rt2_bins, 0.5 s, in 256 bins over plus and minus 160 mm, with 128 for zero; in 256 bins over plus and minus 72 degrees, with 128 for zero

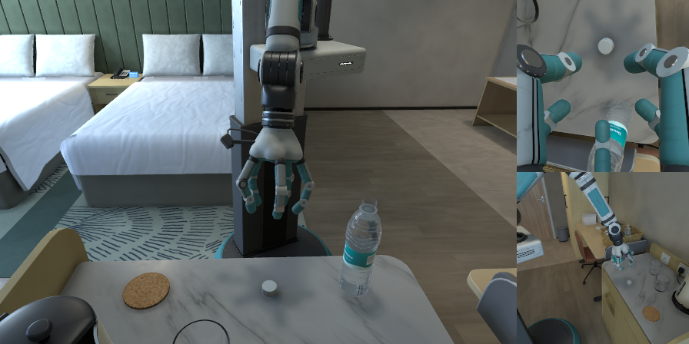R 573 -320 995, 27 -18 -95, 4 98 -17, 74, tips 0 -45 147, 43 -14 147, 26 36 147, -27 36 147, -43 -14 147. Camera 1043 -572 1362, -79 37 -48, 42 91 0

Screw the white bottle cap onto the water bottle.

0 144 119 96 130 136 146 173 128 139 128 117 131 128 123 121 128 133 121 128 139 131 128
